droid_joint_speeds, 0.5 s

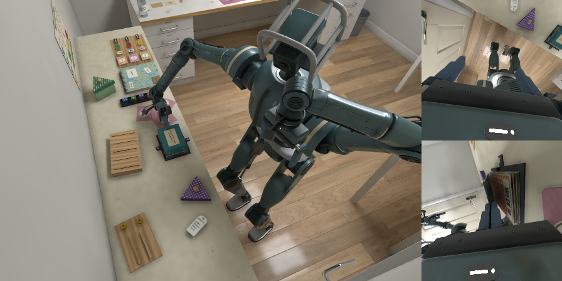R joints 58 75 -107 72 3 75 -46, 371 -362 59, 19 95 -25, -5 -24 -97, 2. L joints -6 135 50 111 -33 100 -129, 279 215 481, 0 0 -100, 0 -100 0, 110. Torso joints 415. Base. Camera 706 493 1114, -35 -50 -79, -83 55 2

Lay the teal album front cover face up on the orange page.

[-0.07, -0.07, 0.01, -0.11, 0.08, 0.08, -0.07, 1.00, 0.00, 0.00, 0.00, 0.00, 0.00, 0.00, 0.00, 0.00, 0.000, 0.000, 0.000, 0.000]
